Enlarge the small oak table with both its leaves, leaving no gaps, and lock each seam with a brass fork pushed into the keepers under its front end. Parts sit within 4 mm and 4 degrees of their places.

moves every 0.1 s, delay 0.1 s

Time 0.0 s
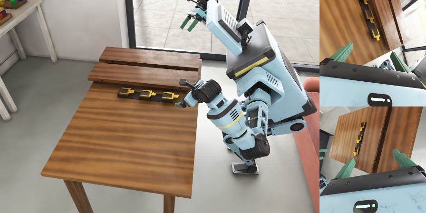C543 R537670597439567458472532591110e583687675 L529690472469567567563462568110e597707413

hold
B497500506
B490499520
B481497537
B474495551
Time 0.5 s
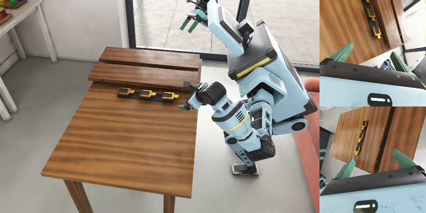C543 R537670592441567455469532589110e581687672 L535690467466567566560462570110e602707411

B470494559
B471495558
B474496551
B482497537
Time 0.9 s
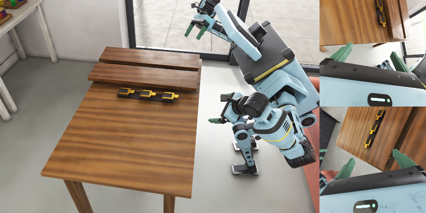C543 R546670570450567446454532583110e574687658 L564690447455567559547462579110e639707404

B491498519
hold
hold
hold
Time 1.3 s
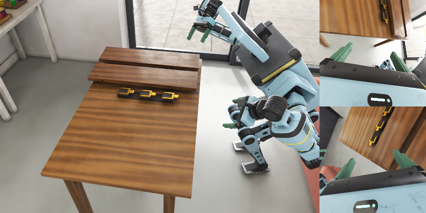C543 R548670565452567443449532580110e572687652 L573690443452567556543462582110e655707403

hold
hold
hold
R500498500 L500499500
R501492500e499497496 L501492500e510485499
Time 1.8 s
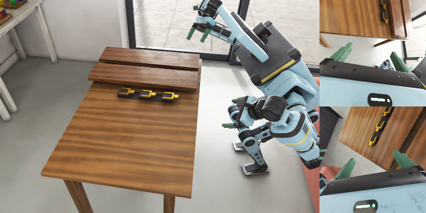C543 R548670565452567443449532580110e572687652 L573690443452567556543462582110e654707403

R502485500e498493493 L501484500e516470500
R502482500e500490493 L501481500e516465501
R500486500e501491495 L499486500e511473501
R498495500e500498497 Le506485500
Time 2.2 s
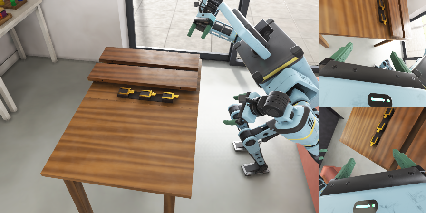C543 R549664565452567443449532580110e571683649 L574684443452567556544462582110e659695403

R497502499 L498501500
hold
hold
hold
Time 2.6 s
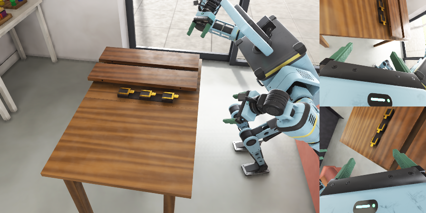C543 R548663565453567443449532580110e571683648 L573683442452567556543462582110e661691403

R500501502500501500460 L498503502501500500460
R499503504499502499460 L496508503502499500460
R498507508498505496460 L491519507505498499460
R497512514497508494460 L485530511509497499460
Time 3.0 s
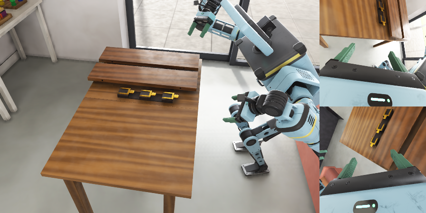C543 R548663566452567443451533581092e572684649 L572685443452566557543461581090e660694403

R496518521496511492460 L481538515512497499500
R495523526495514490470 L480542518513496499500e490550508
R495524528494516489500 L482542521514494499500
R495525529494517488500 L484542524516493499500
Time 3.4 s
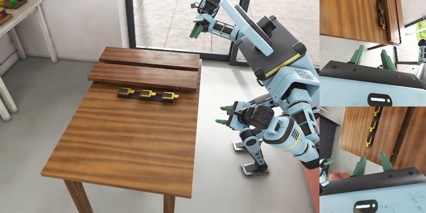C543 R546671574451570447469543585034e575689656 L565700450450557565538447576050e655712405

R495526529494516488500 L486539526518492499500
R494526530494516488500 L487538528519491499500
R494526530494517489500 L490535529519489499500
R494526529494517489500 L492531528520488499500
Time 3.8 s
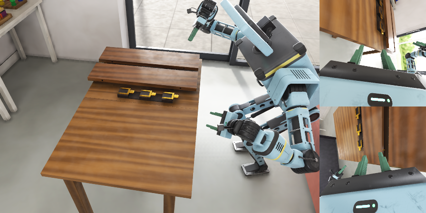C543 R543682587452574452500554584033e583697667 L558718461442539571528428563050e657733412

R495525530494517489500 L494526526521487498500e516540530
R495525530494518490500 L496522523521487498500e517535531
R494526529495518491500 L498518520520486498500e519531530
R494526529495518491500 L499515516519486497500
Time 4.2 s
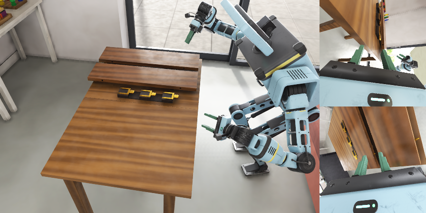C543 R541694600452577458531560574033e594701676 L556730473429519568516410541050e664750425

R495524529494517491500 L501513513519485497500
R495523527494516491500 L502511510519485497500
R496520523496514492500 L503509507517486497500
R497515517497511494500 L503507504514488497500
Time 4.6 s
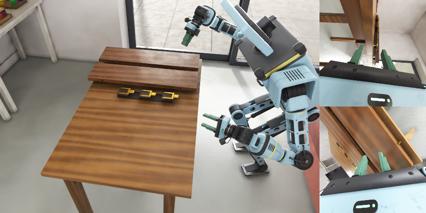C543 R538705613453580463557559557033e604704684 L556736479415504553505401516050e673762439

R498508510498507497500 L502504502510492498500
R499504504 L501502501505496499500
hold
R500501500 L500501500
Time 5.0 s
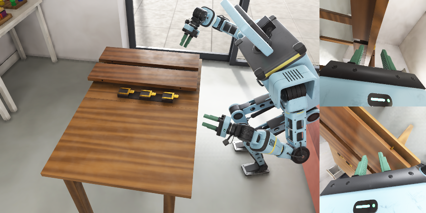C543 R537709618453582466566558548033e608703686 L557738480409500541501400500050e677769453

L500501500
hold
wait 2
L495500502
L489500505
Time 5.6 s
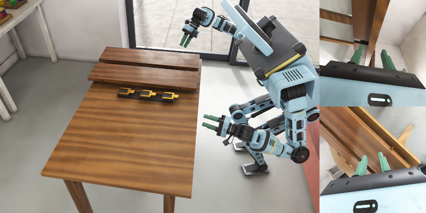C543 R537709618453582466566558548033e608704686 L557739480409500541500400500050e677769453

L482501508
L478501510
L475501511
L476501510
